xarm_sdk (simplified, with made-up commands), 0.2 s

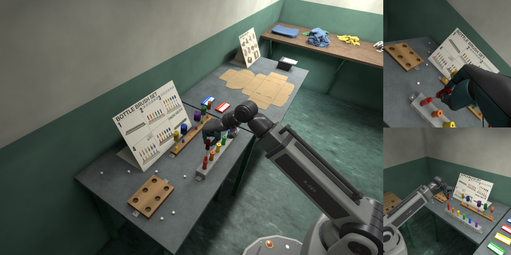R 630 -15 214, -1 0 -100, 99 17 -1, 0, tips 15 40 122, 15 65 123, 7 32 71, -8 28 64, -17 31 57. Base. Camera 353 583 874, 39 -64 -66, -82 -57 6
arm.set_servo_cartesian([629.6, -15.4, 213.5, -179.7, 0.2, 99.8])
arm.set_gripper_position(0)
arm.move_thumb(15.4, 40.0, 122.0)
arm.move_index(15.2, 65.4, 122.6)
arm.move_middle(7.0, 32.3, 71.5)
arm.move_ring(-7.7, 28.3, 64.3)
arm.move_little(-17.0, 30.7, 56.7)
base.move(0.0, 0.0, 0.0)

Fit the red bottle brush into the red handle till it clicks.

arm.set_servo_cartesian([629.2, -15.1, 211.7, -179.6, 0.2, 99.8])
arm.move_thumb(19.6, 72.0, 103.5)
arm.move_index(20.1, 35.7, 112.2)
arm.move_middle(6.9, 32.1, 70.9)
arm.move_ring(-7.9, 28.4, 62.9)
arm.move_little(-16.5, 30.7, 57.4)
base.move(-0.1, 0.1, 0.0)
